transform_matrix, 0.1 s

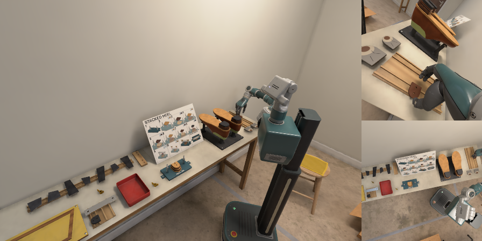R 171 -639 55, -1 0 -100, 62 78 -1, 55, tips 15 12 124, 24 81 125, 6 82 126, -10 40 66, -21 39 60. Base. Camera 340 989 937, 20 -82 -53, -97 -24 1
matrix: -0.782 0.623 -0.012 0.171 0.623 0.782 0.001 -0.639 0.010 -0.007 -1.000 0.055; gripper: 0.055; thumb: 0.015 0.012 0.124; index: 0.024 0.081 0.125; middle: 0.006 0.082 0.126; ring: -0.010 0.040 0.066; little: -0.021 0.039 0.060
base: 0.000 0.000 0.000

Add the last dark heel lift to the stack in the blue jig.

matrix: -0.782 0.623 -0.012 0.171 0.623 0.782 0.001 -0.640 0.010 -0.007 -1.000 0.051; little: -0.021 0.039 0.059
